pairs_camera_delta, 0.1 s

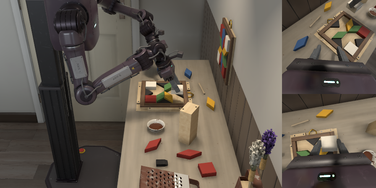R 169 -36 1591, 49 76 43, -10 54 -84, 53. L 121 -158 1806, 42 91 -8, -81 33 -49, 54. Base. Camera 939, -2 -84 -54

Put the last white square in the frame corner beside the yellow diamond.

R: position x=+8 y=+15 z=+31 rotation rx=+0.0 ry=-2.7 rz=-2.2 grip=-10 | L: position x=+0 y=+0 z=+0 | base forward=+0 left=+0 turn_left=+0.0
